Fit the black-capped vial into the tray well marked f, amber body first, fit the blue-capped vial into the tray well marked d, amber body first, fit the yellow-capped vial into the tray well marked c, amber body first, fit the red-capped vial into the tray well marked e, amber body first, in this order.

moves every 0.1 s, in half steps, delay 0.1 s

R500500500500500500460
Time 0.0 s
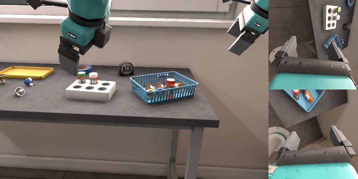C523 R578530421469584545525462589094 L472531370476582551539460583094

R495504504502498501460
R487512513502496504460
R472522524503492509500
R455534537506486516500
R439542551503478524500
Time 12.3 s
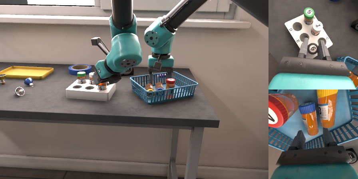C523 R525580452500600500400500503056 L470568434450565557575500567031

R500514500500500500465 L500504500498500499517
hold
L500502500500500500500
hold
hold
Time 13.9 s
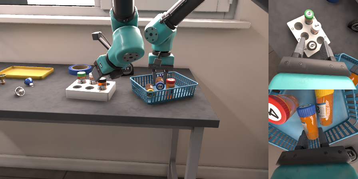C523 R525574451497600497400498507030 L473562432450566557574498567048

R466450479460540524500 L536426483511478459506
R456458475455544527500 L541424486514474447500
R453462473455546527500 L544424491516474444500
R450466471455546527500 L542426495517478446500
R449466472455546530500 L541432496517480454500
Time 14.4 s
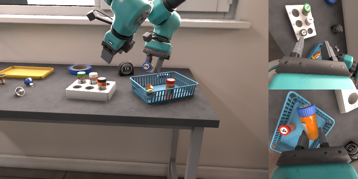C523 R513561444465587466415486551030 L484540428471577557546460579054

R447466474457542529500 L531444497515486464500
R451466476462538525500 L524456497510492475500
R457472478468532519500 L514470497506494485500
R467476485475526515500 L510482500506498492500
R480484491486516510500
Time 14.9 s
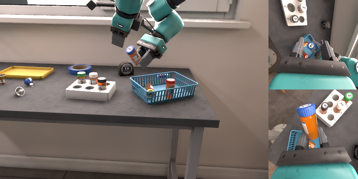C523 R502553438438566457437491577030 L490529427481577561530445578054

R487490494491508506500 L501498498501500498500
L500502500
R498500499
hold
hold
L504514508
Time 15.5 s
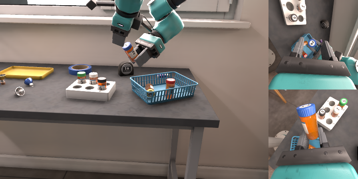C523 R499551437433561457442494581030 L490529427482577562529444578054

L506528516
L506536523498500499500
L508536524
L507530519
L504520512500500500467
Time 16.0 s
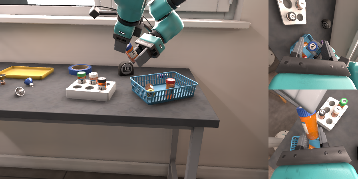C523 R499551437433561457442494581030 L492537432483577561529445578054

L501508506
hold
hold
hold
hold
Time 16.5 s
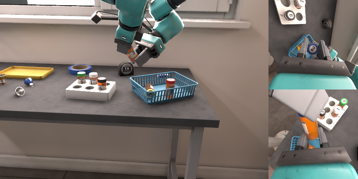C523 R499551437433561457442494581030 L492538433483577561529445578031

R500500500500500500513
hold
hold
hold
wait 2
R502500501 L498498499
